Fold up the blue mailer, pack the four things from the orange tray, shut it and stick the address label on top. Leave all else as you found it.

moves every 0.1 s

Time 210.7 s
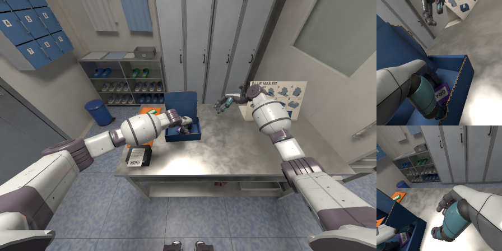C547 R555640415431568477494526596047t521524653i530591655m506591654e607616291 L496674395495600504443500418067t521486653i530396654m506400655e390603307 E500548

L500500500t501486499i500509500m500504499
L500484500t500491499i500508499
L500463500t499505501i500501500m500499501
L500445494t499510501i500496500m500496501
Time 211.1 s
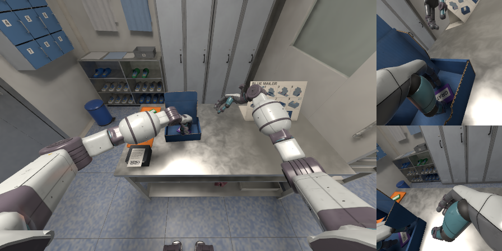C547 R554640415430568477494526596047t521524653i530591655m506591654e607616291 L496666395495600504443500418051t522475653i530404654m506403654e388600308 E500548

L499444484e484477504
L484458472t500504500m500498500e471480493
L465476464e458485477
L450492462499499500500e451488465
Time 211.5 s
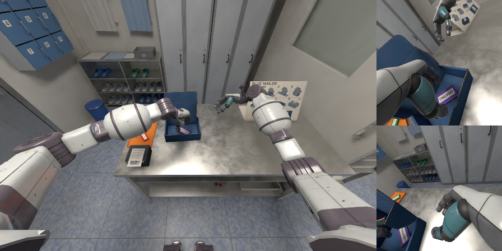C547 R554640415430568477494527596047t521524653i530591655m506591654e607616291 L489649384494600505443501418064t521484653i530400654m506400655e375592304 E500548

L443496465499497500500e450485460
L439498472499494499500e452483457
L436500479499490499500e456483456
L435500490499485498500e463483459
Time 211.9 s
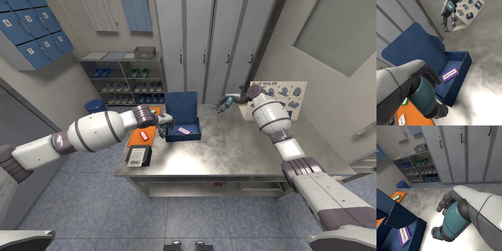C547 R555640415430568477494526596047t521524653i530591655m506591654e607616291 L464647373495600505451502413064t521484653i530400654m506400655e355586286 E500548

L436501500499481498500e471485465
L445502521499478498500e487493483
L458503542499475498500e504504504
L471502558500473498500e518512521
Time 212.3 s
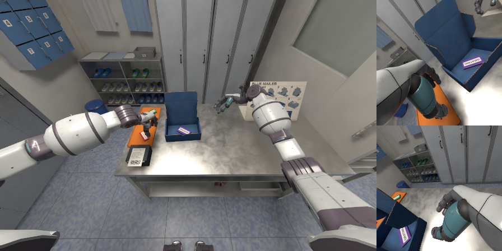C547 R555639416431568477494526596047t521524653i530591655m506591654e608616292 L441648381499600502481502402064t521484653i530400654m506400655e349583279 E500548

L480503564500474498500e526516530
L484503566501474498500e532516535
L484502565501474498500e536514537
L484501564501475498500e540512538
